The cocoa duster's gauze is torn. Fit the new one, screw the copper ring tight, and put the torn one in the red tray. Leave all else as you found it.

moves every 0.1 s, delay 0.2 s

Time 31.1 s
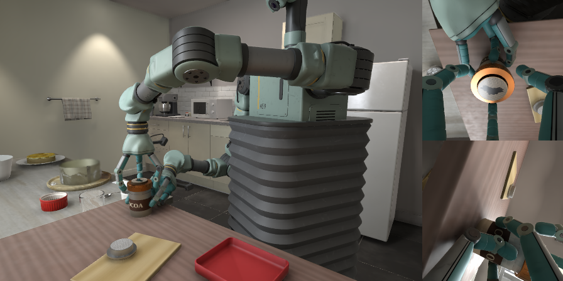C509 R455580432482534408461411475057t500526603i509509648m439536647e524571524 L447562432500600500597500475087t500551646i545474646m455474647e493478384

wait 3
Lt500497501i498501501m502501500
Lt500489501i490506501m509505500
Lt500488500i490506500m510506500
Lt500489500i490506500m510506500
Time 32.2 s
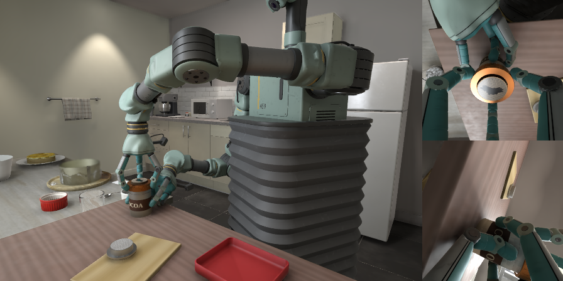C509 R455580432482534408461411475057t500526603i509509648m439536647e524571524 L447562432500600500597500475066t500540646i535480647m463479647e493478384

Li463521482
L501498499500490500500t500471489i465520483m537522482
L501498499500477500500t500472490i466519484m536521483
Rt500502500 L501498499500461500500t500473490
Rt500504499 L502498499500448501500t500473491m535522484e500508497
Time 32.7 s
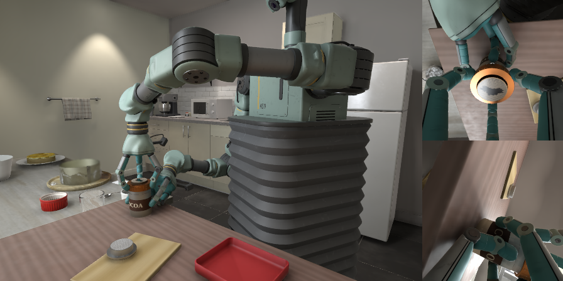C509 R455580432482534408461411475057t500527603i509509648m439536647e524571524 L447562432500600500598500481064t500539646i535481646m464479646e493479384

Rt500506499 L502498499500440501500i466518485m534522484
Rt500504498 L502498499501437500500t500474491
Rt500501499 L501499500501437500500i466517485
Rt500497501 L502498500500437500500
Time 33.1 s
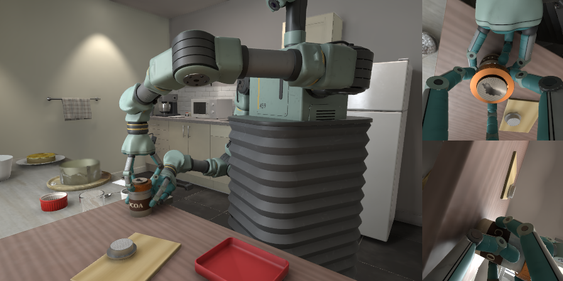C509 R455580432483534408461411475060t500531601i509509648m439536647e524571524 L447562432500600500590500544064t500539646i535481646m464479646e493481383

L502498500500437500500
Rt500496504 L502498499500437500500
Rt500495506 L502498499501437500500
Rt500495507 L502498499500437500500
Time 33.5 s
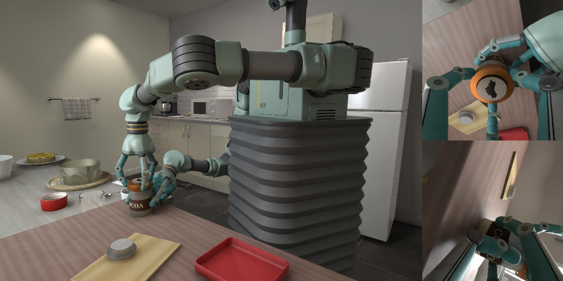C509 R455580432483534408461411475059t500529600i510508648m440536647e524571524 L447562432500600500532500595064t500539646i535480646m464479646e493483382

L502498500500437500500
Rt500498504 L502498500500437500500e500512500
Rt500501502 L502498500501437500500
L502498500501437500500
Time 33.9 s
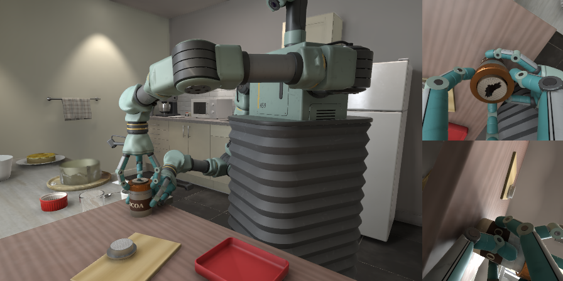C509 R455580432483534408461411475056t500526603i510508648m440536647e524571524 L447562432500600500447500585064t500539646i535480646m464479646e493485382

L502498500501437500500
L502498500500437500500
L502498500500437500500
L502498501500437500500
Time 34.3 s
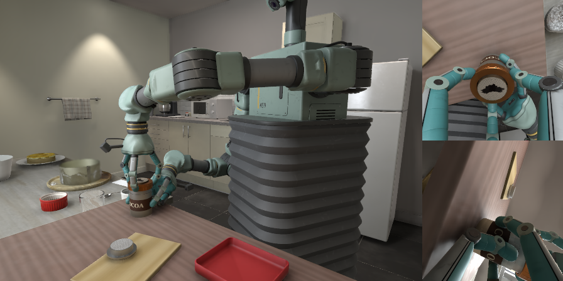C509 R455580432482534408461411475057t500527603i510508648m440536647e524571524 L447562432500600500403500523064t500539646i535481646m464479646e494489381

L502498501500437500500
L502498501500437500500
L502498501501437500500
L502498501501436500500e502516500
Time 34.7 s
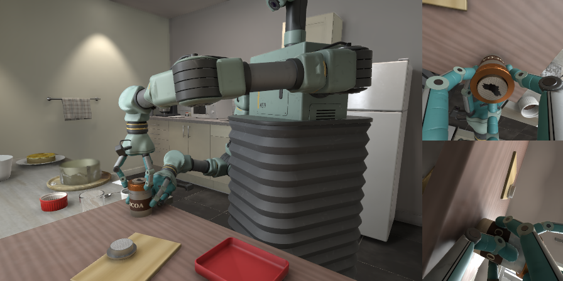C509 R455580432482534408461411475057t500527602i510508648m440536647e524571524 L447561432500600500415500447064t500539646i535481646m464479646e494493380

L502498500500437500500
L502498500500437500500i465516485m534522484
L501498501500437500500
L501498501500437500500
